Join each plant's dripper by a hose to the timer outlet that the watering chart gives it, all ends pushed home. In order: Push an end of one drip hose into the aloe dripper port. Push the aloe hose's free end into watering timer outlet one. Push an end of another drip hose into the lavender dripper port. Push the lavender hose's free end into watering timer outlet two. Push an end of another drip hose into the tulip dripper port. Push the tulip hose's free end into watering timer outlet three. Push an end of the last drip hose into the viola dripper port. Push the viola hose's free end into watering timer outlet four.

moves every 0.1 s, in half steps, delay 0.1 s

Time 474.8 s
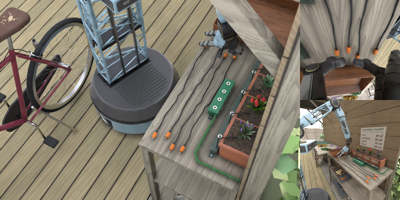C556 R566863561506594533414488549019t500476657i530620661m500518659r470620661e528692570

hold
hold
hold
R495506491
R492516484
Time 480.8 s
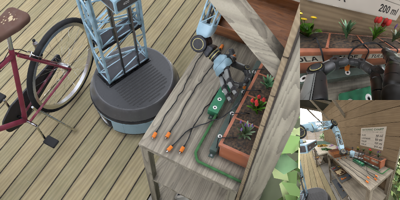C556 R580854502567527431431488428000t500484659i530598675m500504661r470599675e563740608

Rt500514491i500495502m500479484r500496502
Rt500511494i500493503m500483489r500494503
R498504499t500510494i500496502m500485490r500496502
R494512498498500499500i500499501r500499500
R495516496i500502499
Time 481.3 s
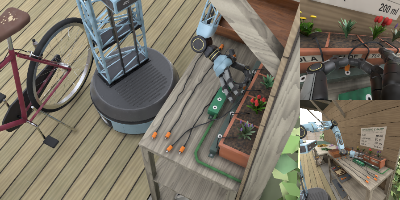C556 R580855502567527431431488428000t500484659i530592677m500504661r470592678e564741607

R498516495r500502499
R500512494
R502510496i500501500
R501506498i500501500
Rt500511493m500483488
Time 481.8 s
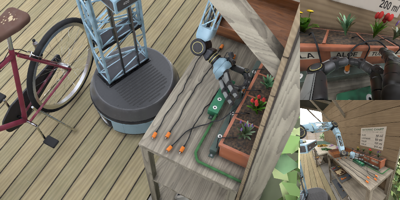C556 R580858501567526431431488429000t500484659i530594676m500504661r470594677e564745606

Rt500513492m500481486
Rt500515491m500478484
Rt500516489m500476481
R497504501t500519487m500472477
R492504503m500471476
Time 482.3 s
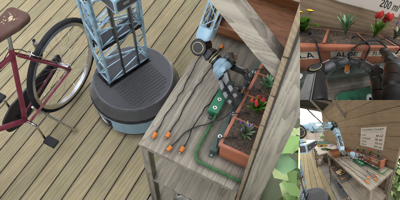C556 R580858501567526431431488429000t500484659i530594676m500504661r470594677e564745606

R489508506
R490514504t500519487
R492518503500500500500
R496522500t500517489i500501499m500474480r500502499
R497522501t500515490i500503499m500477483r500503498
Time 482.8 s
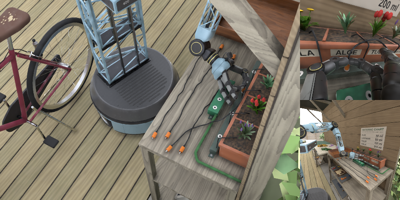C556 R579859501568525431431489429000t500484659i530594676m500504661r470594677e564747606

Rt500513492i500505498m500481486r500506497
Rt500511494i500507497m500484489r500507497
R495514502t500508495i500508496m500487492r500509496
Rt500506496i500509495m500491494r500509495
R497510501i500509494m500491495r500509495
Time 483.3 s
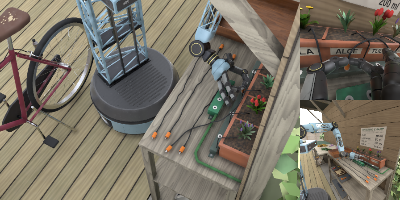C556 R579860501568525431431489429000t500484659i530603673m500505661r470603672e565747606

R500502500i500507495m500490494r500507495
R502498501t500506496i500506496m500492494r500505496
R500496500t500501498i500508495m500500497r500508495
Rt500496498i500511492m500511498r500511492
Rt500494499i500511491m500515499r500511491
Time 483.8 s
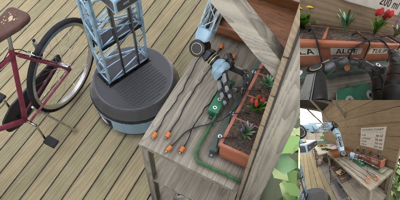C556 R579860501567526431431488429000t500484659i530615665m500506660r470616664e564746606

Rt500493500m500515501r500505495
Rt500496501m500508501
Rt500498500
R500500500r500508493
R497498503
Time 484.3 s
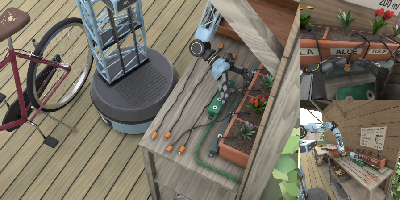C556 R579859501567526431431488429020t500477658i530624657m500521660r470619662e564746606

R492492510r500505496
R486488514r500501498
R486488514
R475484524r500501499
R453472546
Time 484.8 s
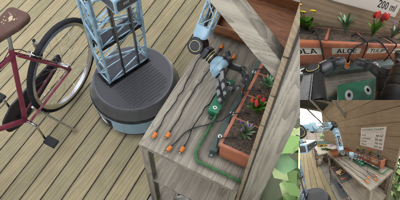C556 R576857504567526431431488429020t500477658i530624657m500521660r470624657e564744609

R430458564
R414450566e495462524
R405444558501500498500e494468515
R396442543500502496500e496480500
R397448529502508486500e497496475
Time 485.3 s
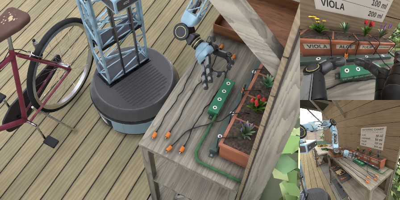C556 R555845520567526431431489429020t500477658i530624657m500521660r470625656e563736614

R407460509506522466500
R421472491509534447500
R438482483511540437500e500520444
R450486479511542436500e497514460
R456490480514544434500e488492452
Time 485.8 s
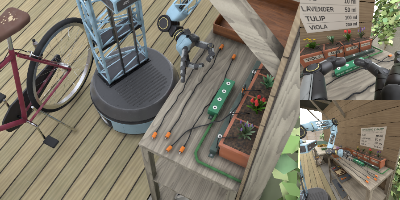C556 R534836520554509416417523449021t500477658i530625657m500521660r470625656e562737601

R459492474516544435500e476468432
R463496469516544435500e469454422
R467494469518544436500
R468496467520544437500
R469496465522544437500
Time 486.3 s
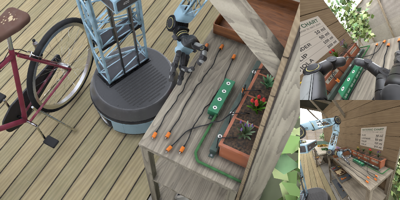C556 R524834513519501402433573487021t500477658i530625657m500521660r470625656e553724583

R470498464522544437500
R472496463522542437500
R471498460523542438500e419410434
R472498458525542439500
R471498455527542440500
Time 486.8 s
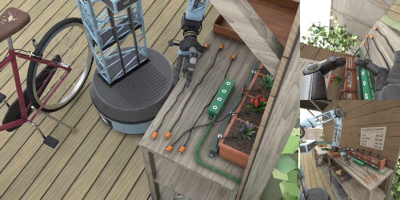C556 R515834503486519403486597521021t500477658i530625657m500521660r470625657e535703567

R472498454526542442500
R472500452526544442500
R471502449529544441500
R471504449529542441500
R468504446528542442500
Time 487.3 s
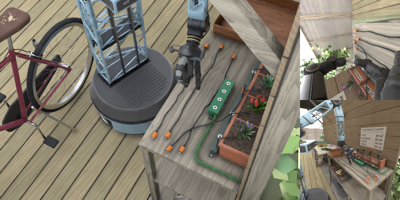C556 R508835491469553421547581535021t500477658i530625657m500521660r470625657e508683556

R469508444528544442500
R468510441528546442500e390464461
R469512439529546445500e394476458
R469514439526542448500
R475516444524538453500
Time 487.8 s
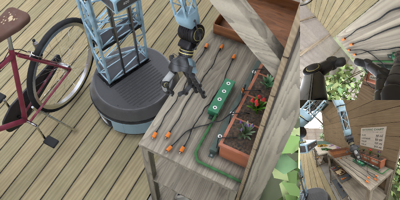C556 R500838477477583449591538520021t500477658i530625657m500521660r470625657e482675546

R478516450521534459500
R479516452517532464500
R479518457516530467500e427518457
R480520459515528469500e430522456
R481524457515528469500e421530450
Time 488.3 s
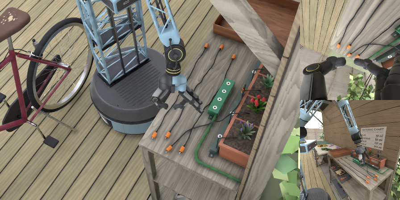C556 R495842465494594467600504493021t500477658i530625657m500521660r470625657e463678535

R479530450516532467500e408540445
R477542441517536464500e399558436
R477552434516540461500e393574430
R483566432514536467500e405588431
R491578438511526474500e425596435
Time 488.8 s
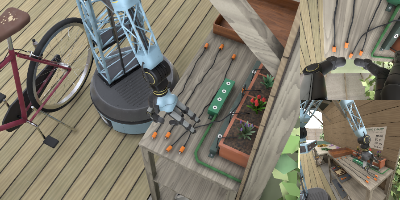C556 R490852449514597478589478460021t500477658i530625657m500521660r470625657e440694520

R500572459507514483500
R504554480
R505530498
hold
R501502503
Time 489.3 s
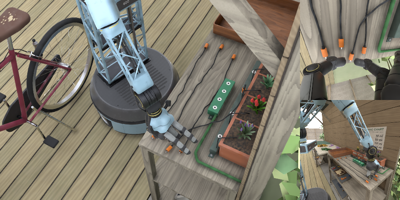C556 R491865441522596481582471451021t500477658i530625657m500521660r470625657e434706512

hold
R500502500
R508508501500502506500
R518514499499504513500
R528524496499506519500
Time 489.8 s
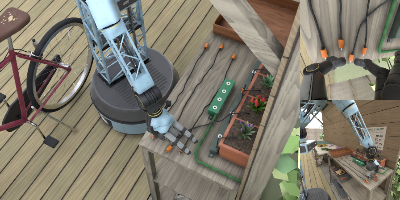C556 R491866442519596480582473450021t500477658i530625657m500521660r470625657e441706512

R526532495499508523500e618512501
R523538497497508527500e620522502
R519536497498506521500
R513534499t500501500m500499500
R503522497t500504500m500496500
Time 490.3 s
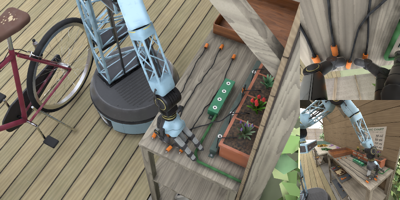C556 R497874440501598479583487445020t500477658i530625657m500521660r470625657e464711511

Rt500505500m500495500
hold
R499512502t500503501m500496501
Rt500503500m500496501
Rt500503500
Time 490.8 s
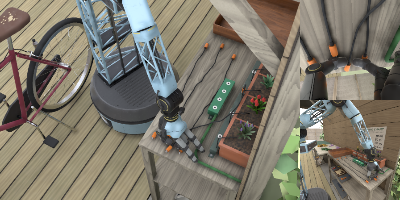C556 R497875440502597478583486446010t500482658i530625657m500516659r470625657e464711511

Rt500504500m500496501
Rt500504500m500496501
Rt500504500m500496501
Rt500504500m500497501
Rt500504500m500496501
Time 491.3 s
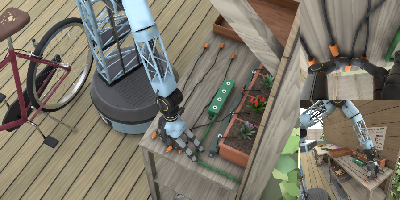C556 R497875440502597478583486446001t500487658i530625657m500511659r470625657e464711511

Rt500499500
Rt500501498m500498499r500499501
Rt500509494i500495504m500487492r500495504
Rt500516490i500493506m500479485r500493506
Rt500519488i500492506m500474481r500493506
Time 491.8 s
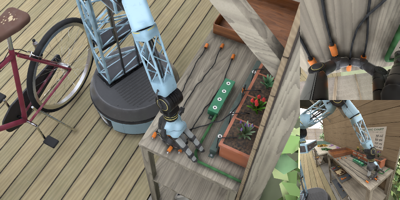C556 R497875440502597478583486446000t500488658i530622659m500509659r470622659e464711511

Ri500492506r500492506
Ri500492506r500492506
Rt500516489m500474483r500492506
Rt500514490m500477485r500492505
Rt500512492m500480488r500492505
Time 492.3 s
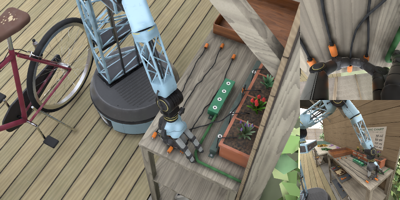C556 R497875440502598478583486446000t500490658i530619661m500510659r470611668e464712511

R499508502t500510493m500483490r500495503
R499494502t500508495m500487493r500497502
R501474503t500506496m500490495r500501499
R511442509t500504497m500494497r500504497
R525414519t500503498i500496503m500495498r500508495
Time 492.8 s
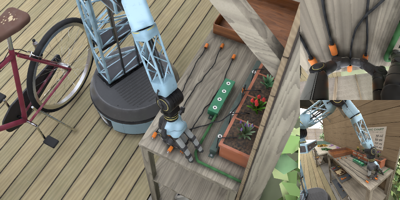C556 R497872440501598479583487445000t500489658i530614665m500510660r470605671e464707513

R542398528500504500500i500501499r500508495
R558398539503508497500t500504497m500494497r500506496
R570402546505510493500t500505497m500493497
R574410552505514489500m500492496
R580416559505516487500t500506496
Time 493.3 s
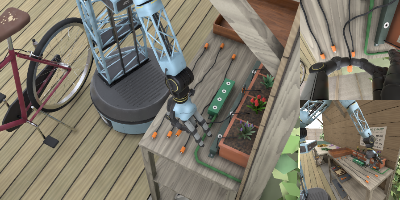C556 R511847449503598479579485441000t500489659i530614665m500510660r470614665e466689527

R582424564506518485500i500500501m500491495r500499500e502448546
R585430567505522483500t500507496i500499501m500490495r500499501e501452546
R583436567506526481500t500507495m500490494r500499501e504456547
R585440572505526478500t500508495m500489494r500498501
R586446575504528476500i500498501m500488493r500498502
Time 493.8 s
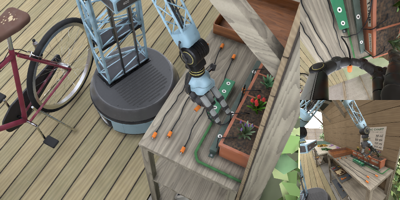C556 R532828466514597481563477426000t500489659i530613666m500510660r470613666e469675540

R583452577504532474500r500498501
R580458579503534471500t500509494i500498502m500487492r500498501
R579464580502534468500i500498501m500486492r500498501
R576468583499536467500t500510493i500497502m500485491r500498501
R564476576499536467500
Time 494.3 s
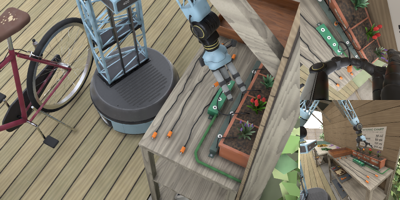C556 R554816487532592476530466411000t500489659i530610668m500509660r470610668e475665557

R554484568498532469500t500511493i500498501m500484490r500498502
R546492560497530471500i500498501r500498502
R548498563495534465500t500512492i500498501m500483489r500497502
R547502569492538462500i500498501m500482489r500498501e550498547
R535510567491538459500t500513492i500498501m500481488e549508527
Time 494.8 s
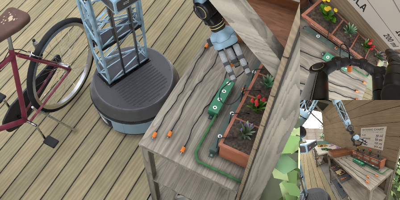C556 R568813504547579460490460409000t500489658i530607670m500509660r470607670e487661571

R525518560490538457500t500513491i500498501r500498501
R519524553490536457500i500498501m500480487r500497501e571534501
R511530546489534459500t500514490i500498502m500479486r500497502e588548502
R507536542487532458500i500498502m500478486r500498501e597564495
R497542533488530456500t500515490i500497502m500478485r500498501e610580496
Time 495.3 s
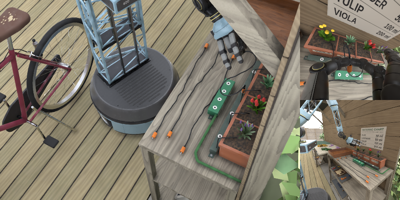C556 R574817518555555438447465423000t500489658i530604672m500509660r470604672e505671573

R489548526488528456500m500477485e625592511
R485550520489524459500t500516489m500477484r500498501e624604510
R482554512489522463500i500498501m500476483r500498501e606612494
R476556501490520466500i500498501m500475482r500498501e597618495
R473562493490518468500t500517488i500497501r500497501e590624496
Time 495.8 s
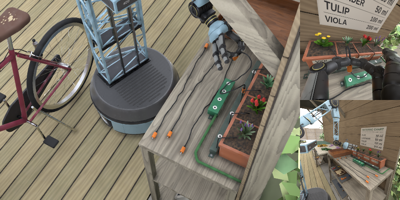C556 R570829522554529421422483440000t500490658i530601673m500509660r470601673e533695573

R472566490491514468500m500474481e574628483
R471578477493512475500i500498501m500473481r500498501e555630462
R474588463495508481500t500518487i500498501m500473480r500498501e540628450
R484578465t500517488i500497501m500474482r500497502e526604459
R495556474t500515490i500497502m500476484r500497502e513566475
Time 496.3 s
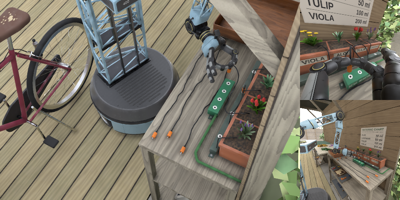C556 R563847517550513414414499450000t500490658i530597675m500509660r470597675e546726565

R501528487t500517488i500498501m500474482e505530489
R500510496500500500500m500473480r500498501e502510496
Rt500516489i500498500m500475483
Rt500513491i500497501m500480487r500496501
Rt500509494i500497501m500485491
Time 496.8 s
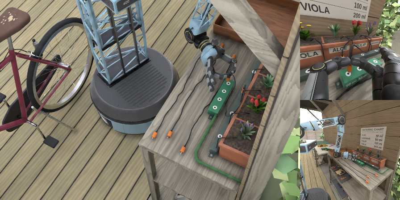C556 R563852514550512414414499449000t500490659i530594676m500509660r470594677e546730563

R502504501501500498500i500499501r500499500
R504512502500500496500i500501500r500502500
R504518502r500502499
R503516497r500502499
R502510494i500501499
